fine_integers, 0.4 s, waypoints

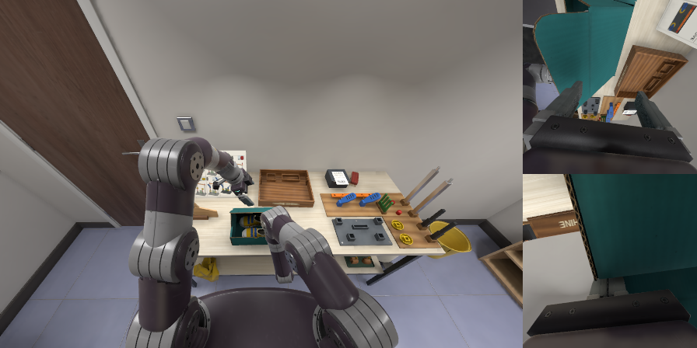R 477 -85 116, 100 3 0, -3 100 -3, 6. L 522 50 301, 16 -38 -91, 99 3 16, 94. Base. Camera 42 0 897, 71 0 -71, 0 -100 0
47711,-8458,11594,-457,15727,48,632,52157,4997,30125,19455,19327,-2198,9400,0,0,0

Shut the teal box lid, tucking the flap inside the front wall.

47699,-8346,11609,-455,15730,47,458,49249,2383,26233,19109,19385,-2388,9400,5,-17,-1
